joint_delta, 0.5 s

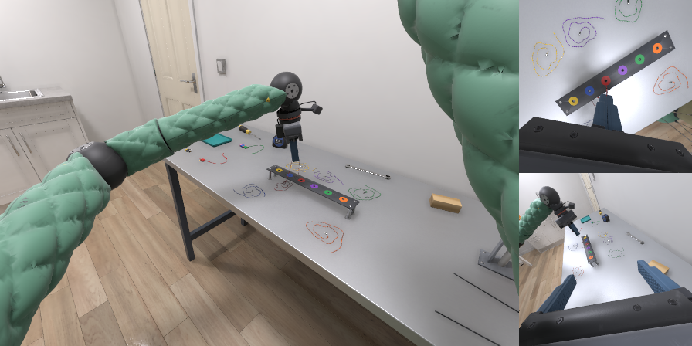R joints 133 -11 103 135 95 116 -140, 513 -492 238, 75 51 -42, 53 -84 -9, 110. L joints 88 18 -73 90 -88 96 -18, 794 -110 130, 0 -20 -98, -100 0 0, 0. Torso joints 472. Camera 153 -1 437, 87 1 -49, 1 -100 0

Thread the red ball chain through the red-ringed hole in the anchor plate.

hold
